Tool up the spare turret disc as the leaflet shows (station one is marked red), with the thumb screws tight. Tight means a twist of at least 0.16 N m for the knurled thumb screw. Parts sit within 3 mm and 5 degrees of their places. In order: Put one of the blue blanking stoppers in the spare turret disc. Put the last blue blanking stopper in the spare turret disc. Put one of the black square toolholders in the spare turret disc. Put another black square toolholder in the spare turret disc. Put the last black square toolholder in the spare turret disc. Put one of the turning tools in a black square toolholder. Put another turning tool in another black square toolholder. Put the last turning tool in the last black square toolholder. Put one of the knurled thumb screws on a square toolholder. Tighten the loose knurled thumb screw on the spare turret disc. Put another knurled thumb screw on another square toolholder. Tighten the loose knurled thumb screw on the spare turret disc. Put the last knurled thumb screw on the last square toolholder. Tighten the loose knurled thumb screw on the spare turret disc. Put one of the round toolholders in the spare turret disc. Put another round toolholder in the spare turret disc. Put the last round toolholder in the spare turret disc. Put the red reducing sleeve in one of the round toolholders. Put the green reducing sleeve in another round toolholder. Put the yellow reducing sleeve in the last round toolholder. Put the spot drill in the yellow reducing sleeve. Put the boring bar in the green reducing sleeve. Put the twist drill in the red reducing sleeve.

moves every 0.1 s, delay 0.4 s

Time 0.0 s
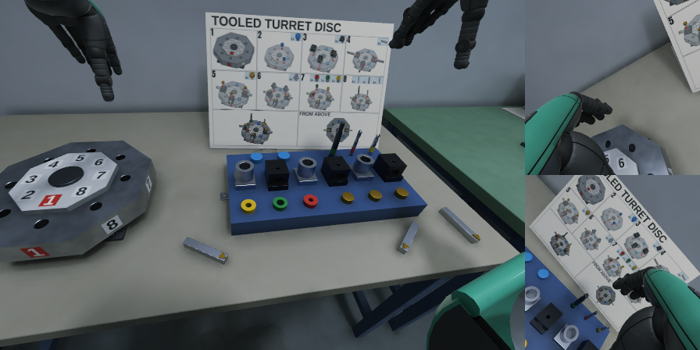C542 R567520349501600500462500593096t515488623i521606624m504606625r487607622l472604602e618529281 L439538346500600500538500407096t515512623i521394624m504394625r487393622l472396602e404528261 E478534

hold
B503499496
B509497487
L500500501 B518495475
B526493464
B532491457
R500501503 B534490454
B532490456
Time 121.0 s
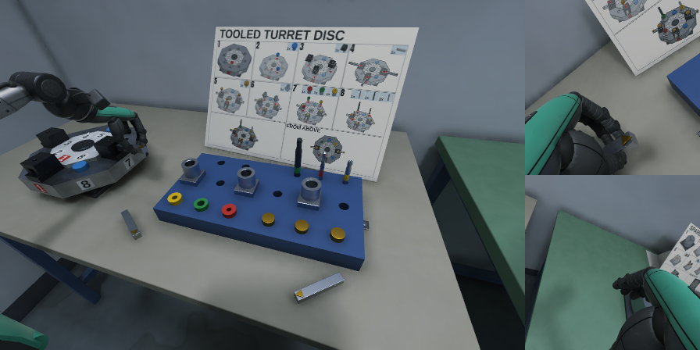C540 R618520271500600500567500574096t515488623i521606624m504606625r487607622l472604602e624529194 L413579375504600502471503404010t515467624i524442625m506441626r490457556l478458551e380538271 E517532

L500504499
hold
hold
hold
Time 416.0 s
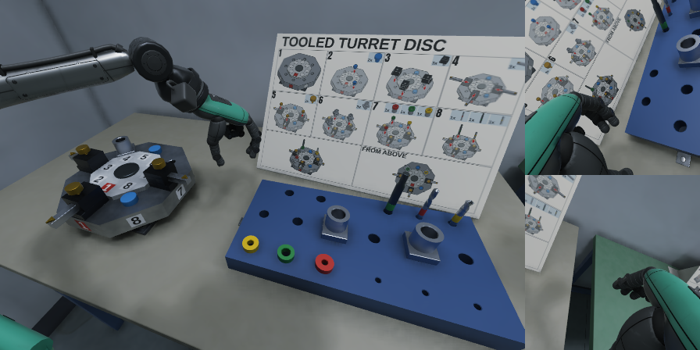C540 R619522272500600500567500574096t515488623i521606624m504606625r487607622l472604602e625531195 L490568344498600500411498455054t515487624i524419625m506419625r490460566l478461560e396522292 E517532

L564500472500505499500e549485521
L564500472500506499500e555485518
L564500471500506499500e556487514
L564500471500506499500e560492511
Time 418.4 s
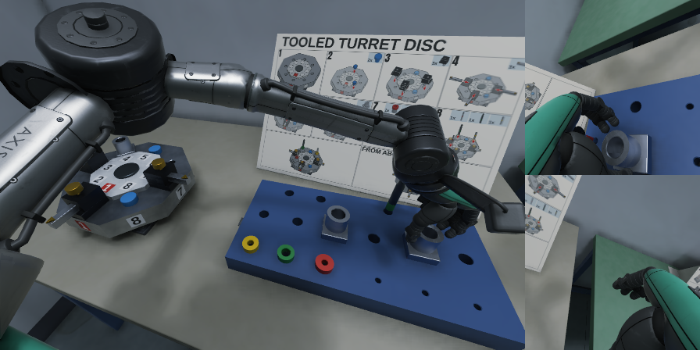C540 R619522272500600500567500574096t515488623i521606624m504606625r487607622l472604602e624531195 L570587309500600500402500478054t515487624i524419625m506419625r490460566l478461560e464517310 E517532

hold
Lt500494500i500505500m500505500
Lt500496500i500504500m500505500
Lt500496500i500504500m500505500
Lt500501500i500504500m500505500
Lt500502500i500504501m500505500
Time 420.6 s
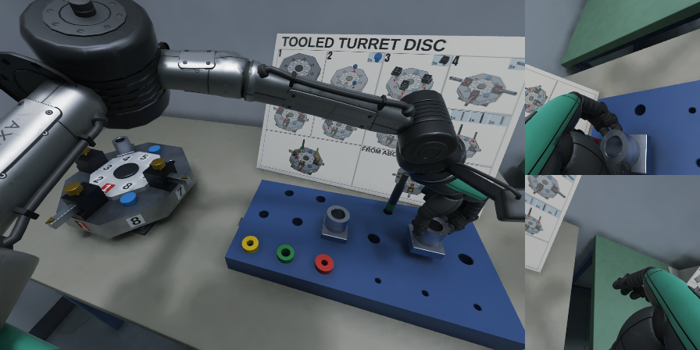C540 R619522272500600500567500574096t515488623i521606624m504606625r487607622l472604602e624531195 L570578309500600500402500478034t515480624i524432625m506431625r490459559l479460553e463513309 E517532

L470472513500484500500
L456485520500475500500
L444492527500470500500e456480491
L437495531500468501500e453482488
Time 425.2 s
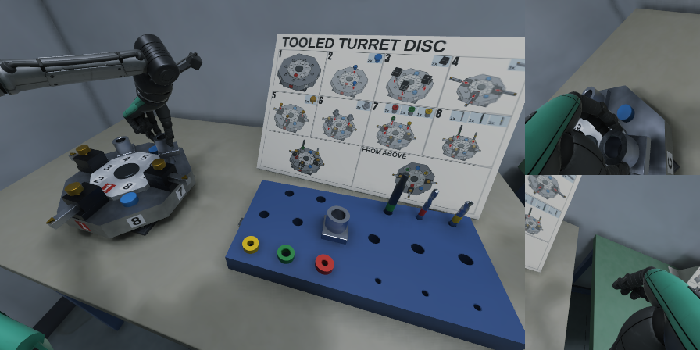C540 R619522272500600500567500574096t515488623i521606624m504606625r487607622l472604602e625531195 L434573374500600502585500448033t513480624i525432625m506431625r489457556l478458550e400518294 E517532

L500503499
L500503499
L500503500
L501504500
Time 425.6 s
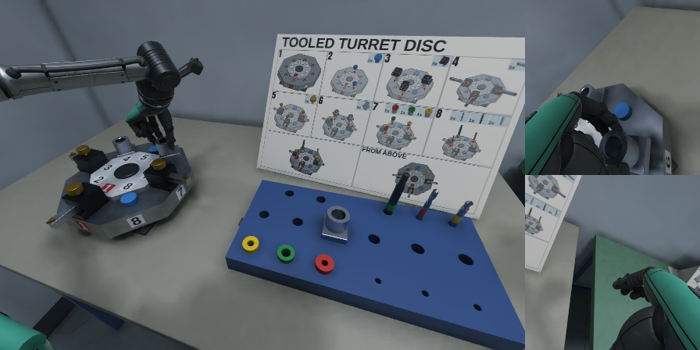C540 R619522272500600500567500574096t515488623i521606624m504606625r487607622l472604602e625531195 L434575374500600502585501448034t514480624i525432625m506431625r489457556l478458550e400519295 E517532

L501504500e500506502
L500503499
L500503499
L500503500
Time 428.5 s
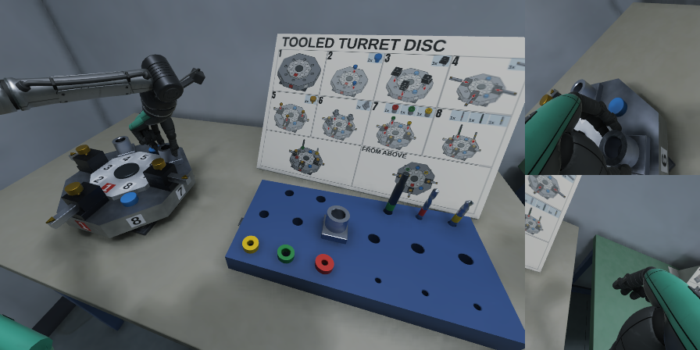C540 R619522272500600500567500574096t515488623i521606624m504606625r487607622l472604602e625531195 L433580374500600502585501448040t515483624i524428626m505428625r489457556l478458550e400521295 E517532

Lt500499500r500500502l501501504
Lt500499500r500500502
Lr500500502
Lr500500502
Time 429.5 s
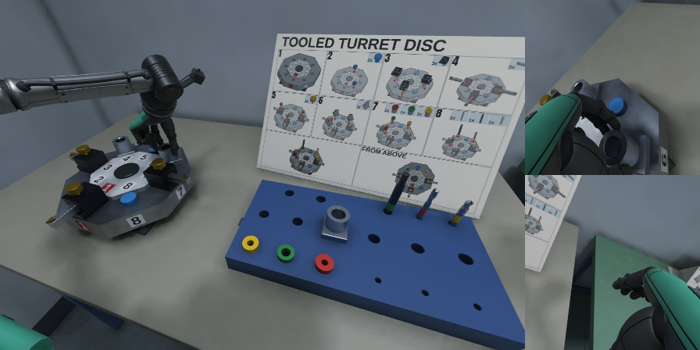C540 R619522272500600500567500574096t515488623i521606624m504606625r487607622l472604602e625531195 L433580374500600502585501448044t515483624i524424626m506424625r490460565l479461559e400521295 E517532

L515473491500499500500
L532478483500498500500
L548489475499497500500e520486511
L558499469499496501500e527486515
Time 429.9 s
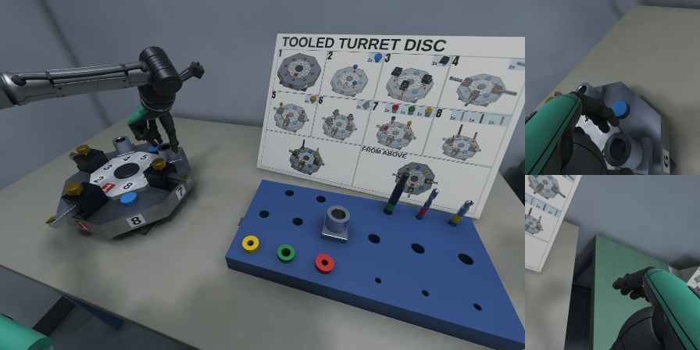C540 R619522272500600500567500574096t515488623i521606624m504606625r487607622l472604602e625531195 L434574374500600502585501448054t515487624i524419626m506419625r490460566l479461559e400520295 E517532

L560501467499495501500e533486517
L561502467499496500500e536488517
L561501467499496499500e541482514
L561501467499496499500e547478511
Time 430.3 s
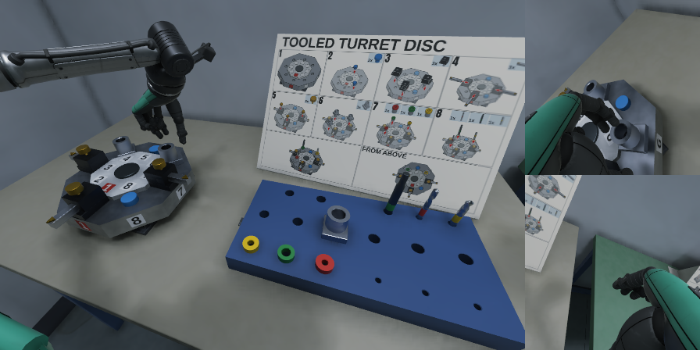C540 R619522272500600500567500574096t515488623i521606624m504606625r487607622l472604602e625531195 L448567366500600502587500451054t515487624i524419626m506418625r490460566l479461559e407515299 E517532

L561500467499495500500e551480509
L561501467499495500500
L561501467499496500500
L561501467499496499500
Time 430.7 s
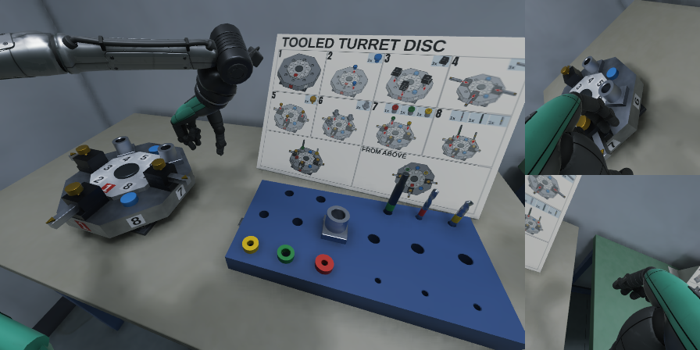C540 R619522272500600500567500574096t515488623i521606624m504606625r487607622l472604602e625531195 L473568353500600502590501456054t515487624i524419626m506418625r490460566l479461559e423508304 E517532

L561501467499496499500e556501502
L561501467499496499500e557501497
L561501467500496499500
L556507469500496500500
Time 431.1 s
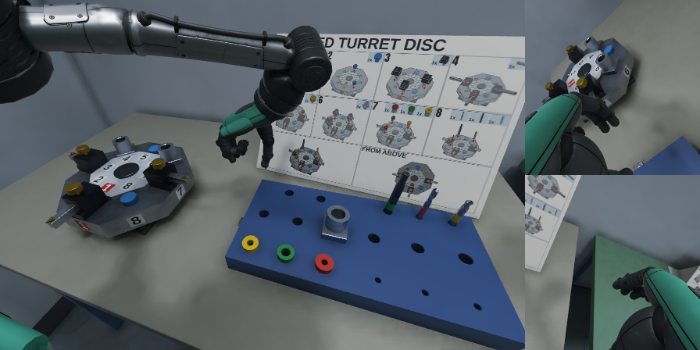C540 R619522272500600500567500574096t515488623i521606624m504606625r487607622l472604602e624531195 L497568340499600501592501462054t515487624i524419626m506418625r490460566l479461559e444505307 E517532

L550514472499497500500
L534522481499498499500e534523497
L517526491e515525504
L504520498e503518505
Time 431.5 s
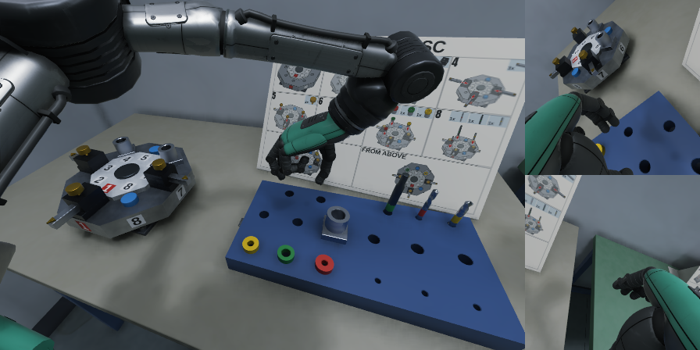C540 R619522272500600500567500574096t515488623i521606624m504606625r487607622l472604602e624531195 L522569327499600500595501467054t515487624i524419626m506418625r490460566l479461559e468508305 E517532

L500510500e501509503
hold
hold
hold
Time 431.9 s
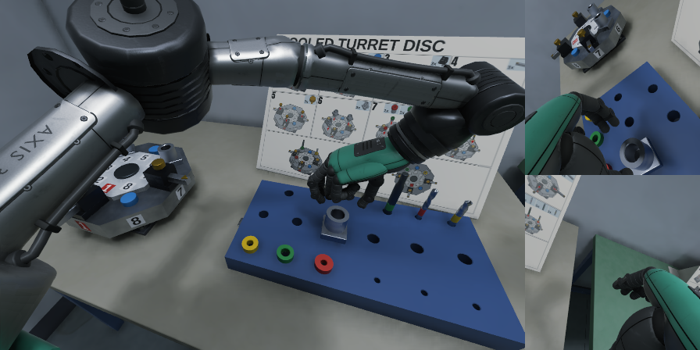C540 R619522272500600500567500574096t515488623i521606624m504606625r487607622l472604602e624531195 L534577320499600499595501470054t515487624i524419626m506418625r490460566l479461559e477516305 E517532

L499508501
L498516502
L498521501500499500500
L499519500
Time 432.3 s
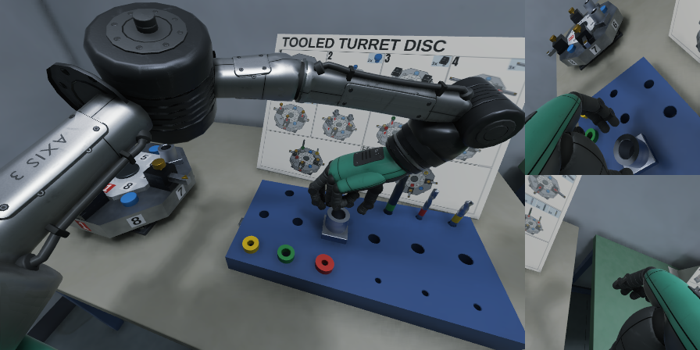C540 R619522272500600500567500574096t515488623i521606624m504606625r487607622l472604602e624531195 L534578320500600500595500470054t515487624i524419626m506418625r490460566l479461559e477517305 E517532

L500512500
hold
hold
hold
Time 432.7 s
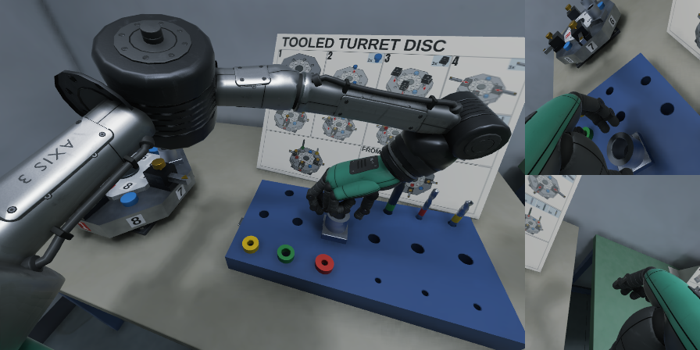C540 R619522272500600500567500574096t515488623i521606624m504606625r487607622l472604602e625531195 L533585320500600499596500471054t515487624i524419626m506418625r490460566l479461559e477520306 E517532

Lt500494500i500505500m500505500
hold
Lt500494500i500505500m500505500
Lt500496500i500506500m500505500
Lt500496500i500506500m500505500
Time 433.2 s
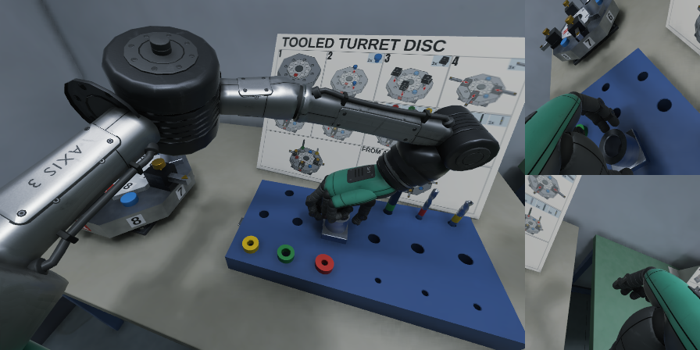C540 R619522272500600500567500574096t515488623i521606624m504606625r487607622l472604602e625531195 L533587320500600500596500471052t515486624i524420626m506419625r490460566l479461559e477521306 E517532

Li500506500m500505500
Lt500502500i500506500m500505500
Lt500499500i500502500m500501500
Lt501486497i499507498m500506498r500500499l500500499
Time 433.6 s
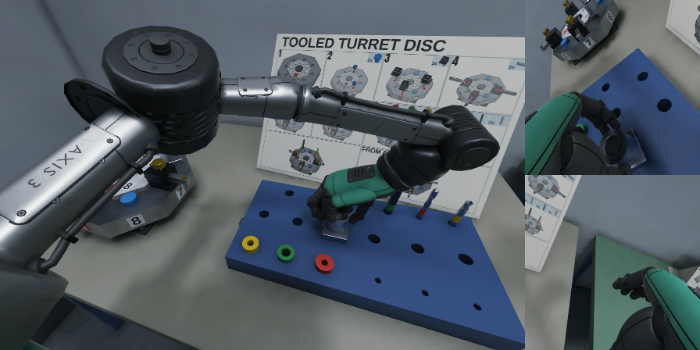C540 R619522272500600500567500574096t515488623i521606624m504606625r487607622l472604602e624531195 L533587320500600500596500471039t515481624i524427626m506427625r490460566l479461559e477521306 E517532

L500500499t502471492i498512496m500511495r500500497l500500497
Lt503463488i498517495m500516494l501500497
Lt503465488r500500497
L499496500t503465488i497518495m499516494r500500497l501499498
L499489500l500500498
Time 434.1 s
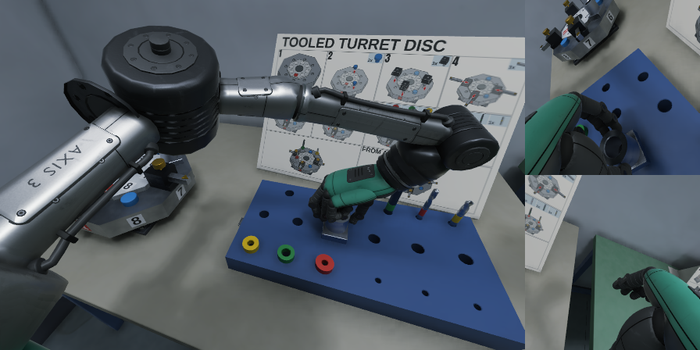C540 R619522272500600500567500574096t515488623i521606624m504606625r487607622l472604602e625531195 L533587320500600500596500471035t516480624i524430626m506429625r490460565l479461559e477521306 E517532

L500481500m499517494r500500497l500500498
L500474499r500500497l500500498
L500469499e498483496
L500467500r500499498l500499498e499476492
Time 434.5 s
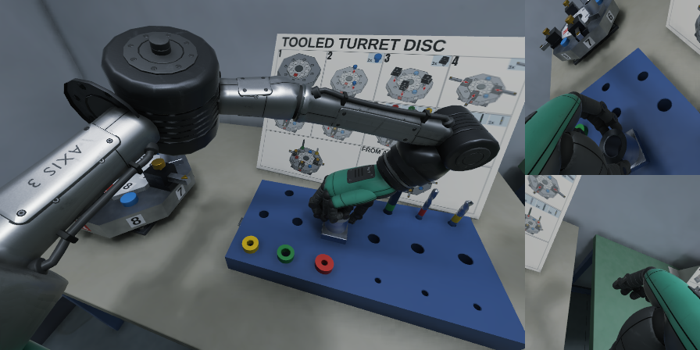C540 R619522272500600500567500574096t515488623i521606624m504606625r487607622l472604602e624531195 L533586320500600499596500471033t516478624i524430625m506429625r490460562l479460555e477520306 E517532

L498464500e498472490
L495460501e495468488
L483458506500502500500t502465487r500499499l500499499e484461487
L466461515501506500500e469451484
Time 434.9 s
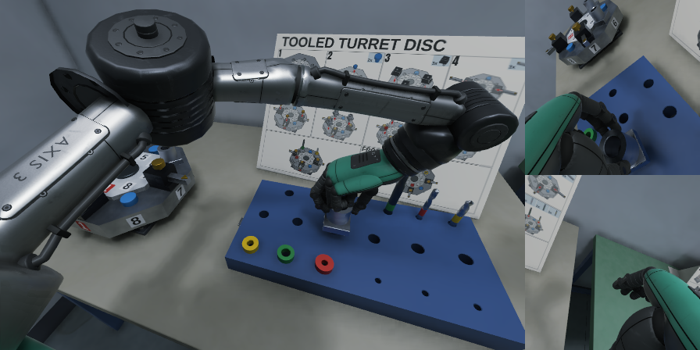C540 R619522272500600500567500574096t515488623i521606624m504606625r487607622l472604602e624531195 L533577320500600500596500471033t516478624i523430625m505430625r490460559l479460553e476514305 E517532

L449471521500508500500e455453484
L439480524500509500500t503465488r499499499e445467490
L436488525499510501500e439483497
L436491526500510501500e438493499
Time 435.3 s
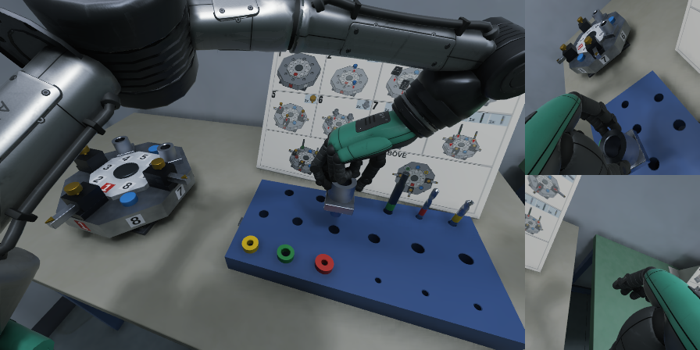C540 R619522272500600500567500574096t515488623i521606624m504606625r487607622l472604602e624531195 L529561322500600500595500469033t515478624i523430625m505430625r490459557l478459552e469499299 E517532

L437490525500510501500e438498495
L437491523500510501500
L436490521500510501500
L435489520500509500500
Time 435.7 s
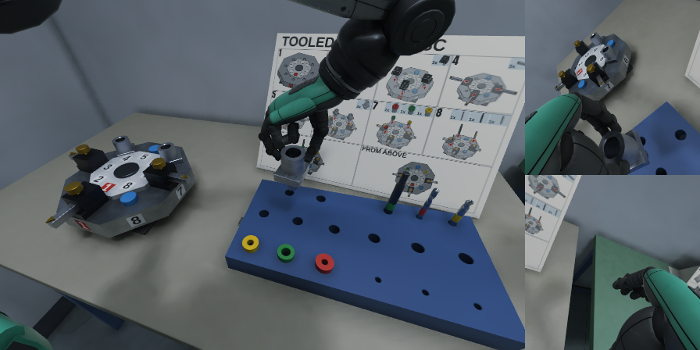C540 R619522272500600500567500574096t515488623i521606624m504606625r487607622l472604602e625531195 L505555332501600500590499456033t515478624i523431625m505429626r490458556l478458551e446489297 E517532

L434490517500509500500
L434490515501510501500e439530482
L434490513501511501500e441542482
L434489511501510501500e446549480
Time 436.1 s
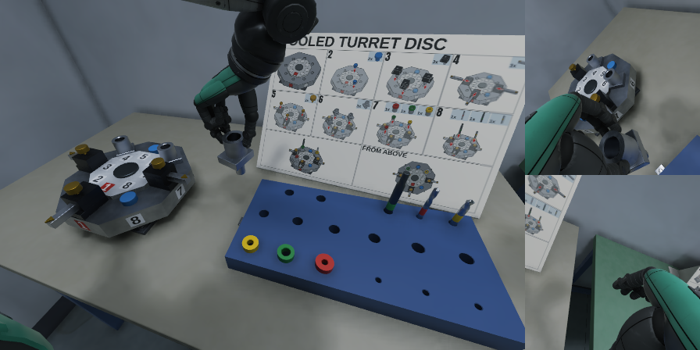C540 R619521272500600500567500574096t515488623i521606624m504606625r487607622l472604602e624531195 L480552341501600500583499444033t515478624i523431625m505429626r490458556l478458551e420493293 E517532

L433490508500510501500e453554477
L432490506500510501500e460549471
L432490504500509501500e467546469
L433489501501509501500
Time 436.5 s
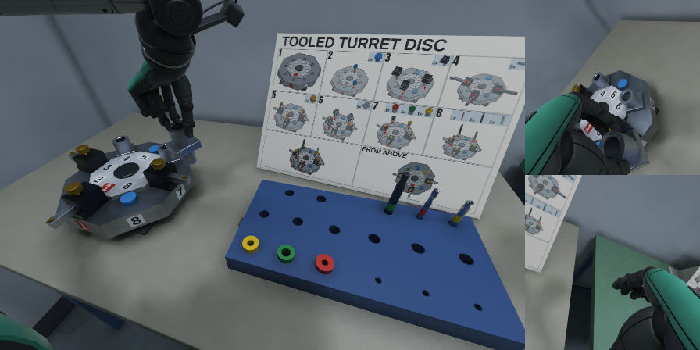C540 R619522272500600500567500574096t515488623i521606624m504606625r487607622l472604602e625531195 L453549347501600500573499432033t515478624i523431625m505429626r490458556l478458551e396509285 E517532

L433490500500510501500t502466488m500518492r500499499
L432490500500510501500
L433497499500510501500
L436509499501511500500
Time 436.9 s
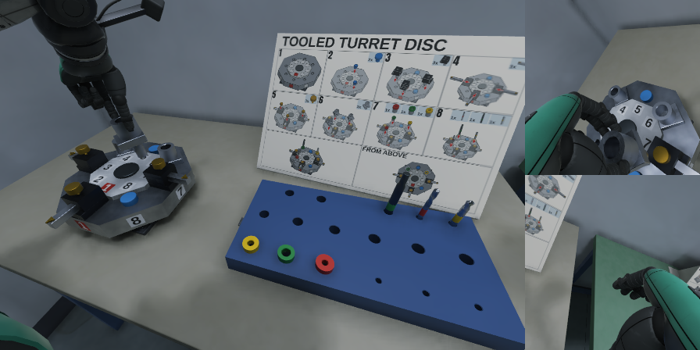C540 R619522272500600500567500574096t515488623i521606624m504606625r487607622l472604602e625531195 L426546349501600500564499423033t515478624i523431625m505429626r490458556l478458551e382528273 E517532

L448525499501509500500
L465540499500505501500
L483544500
L496537500
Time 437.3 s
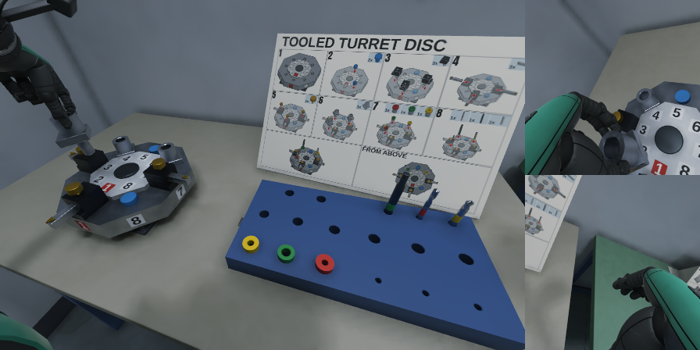C540 R619522272500600500567500574096t515488623i521606624m504606625r487607622l472604602e625531195 L399545349500600500552499414033t514478624i523431625m505429625r490457556l478458551e377542262 E517532

L501523500
L502509499
hold
hold
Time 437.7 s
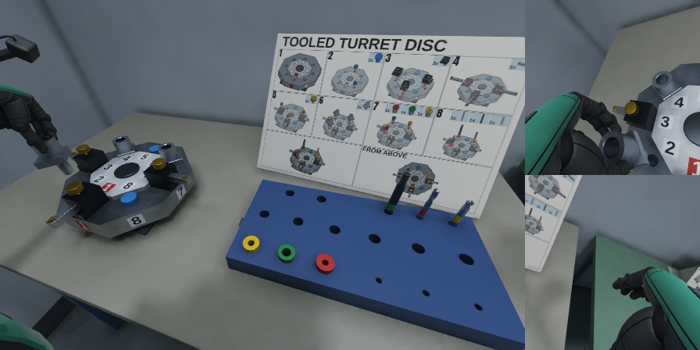C540 R619522272500600500567500574096t515488623i521606624m504606625r487607622l472604602e625531195 L385561349500600500546499411033t514478624i523431625m505429625r490457556l478458551e376551254 E517532

hold
hold
hold
hold
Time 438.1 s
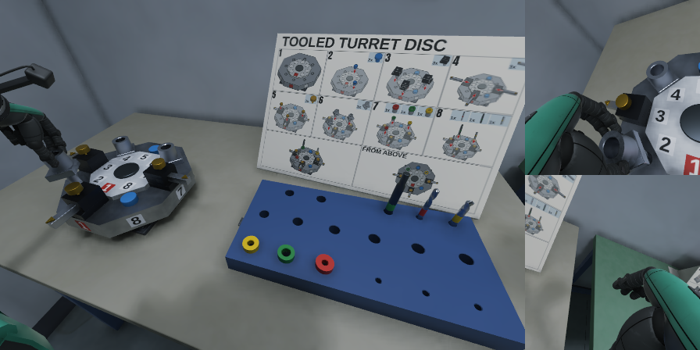C540 R619522272500600500567500574096t515488623i521606624m504606625r487607622l472604602e625531195 L386566349500600500546500411033t514478624i523431625m505429625r490457556l478458551e376552252 E517532

hold
L501498500500499501500
L502500500500497502500
L503502500499496503500
L503503500499496503500
L503503501499497503500
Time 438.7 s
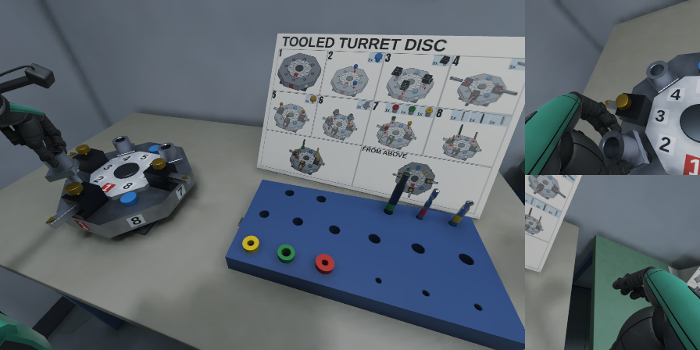C540 R619522272500600500567500574096t515488623i521606624m504606625r487607622l472604602e625531195 L386566349500600500547500412033t514478624i523431625m505429625r490457556l478458551e376552252 E517532

L502503501
L501503500
L500503499
L500503499
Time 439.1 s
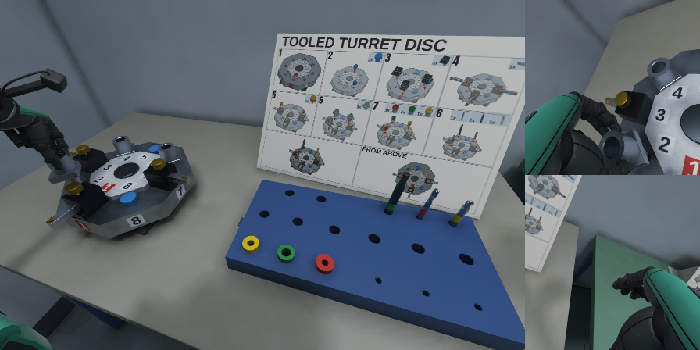C540 R619522272500600500567500574096t515488623i521606624m504606625r487607622l472604602e625531195 L386568349496600498551501414033t514478624i523431625m505429625r490457556l478458551e376550253 E517532

L500503499
L500504499
L500504500
L500503500
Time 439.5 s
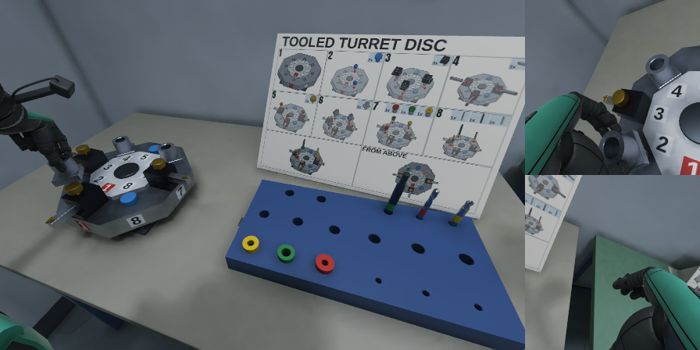C540 R619522272500600500567500574096t515488623i521606624m504606625r487607622l472604602e625531195 L386570350495600498551501414033t514478624i523431625m505429625r490457556l478458551e376550253 E517532

L500503500
L500503500
L501503500
L500503500
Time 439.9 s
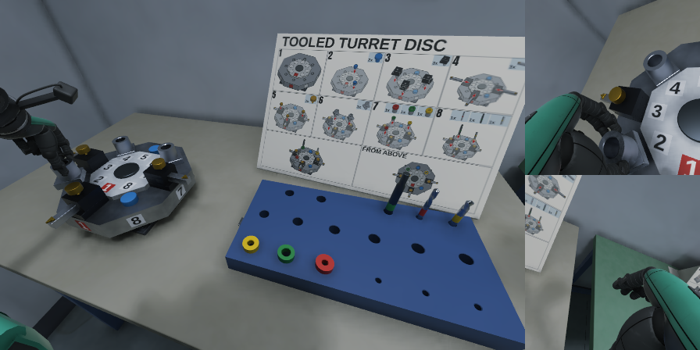C540 R619522272500600500567500574096t515488623i521606624m504606625r487607622l472604602e625531195 L386573349495600498551501414033t514478624i523431625m505429625r490457556l478458551e376551252 E517532

L500503500
L500504500
L501504500
L500504500
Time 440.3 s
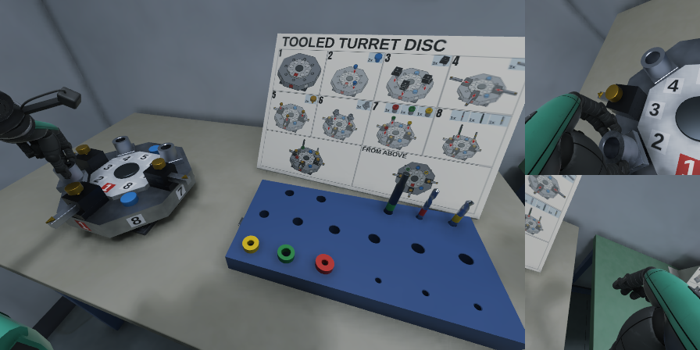C540 R619522272500600500567500574096t515488623i521606624m504606625r487607622l472604602e625531195 L386575350495600498551501414033t514478624i523431625m505429625r490457556l478458551e376551252 E517532

L500505500
L500507500
L500509500
L500499501500500500500
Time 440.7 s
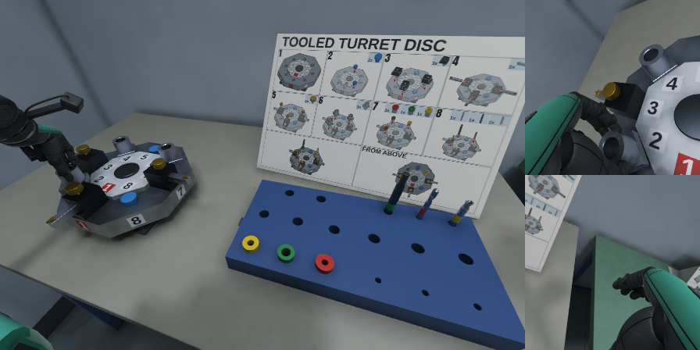C540 R619522272500600500567500574096t515488623i521606624m504606625r487607622l472604602e625531195 L386576350495600499552501414033t514478624i523432625m505429625r490457556l478458551e376551251 E517532

hold
hold
hold
hold
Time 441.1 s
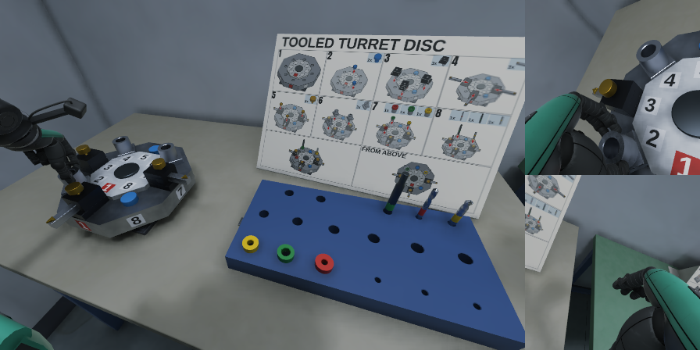C540 R619522272500600500567500574096t515488623i521606624m504606625r487607622l472604602e625531195 L386579349495600498552501414033t514478624i523432625m505429625r490457556l478458551e376551250 E517532

hold
hold
L501498500
L501499500
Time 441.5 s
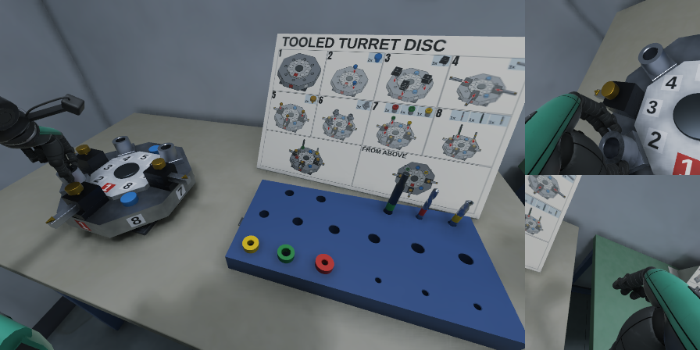C540 R619522272500600500567500574096t515488623i521606624m504606625r487607622l472604602e625531195 L386577350495600498552501414033t514478624i523432625m505429625r490457556l478458551e376551251 E517532

L501501500500501500500
L500503500
L500504500
L501505500
L501504500
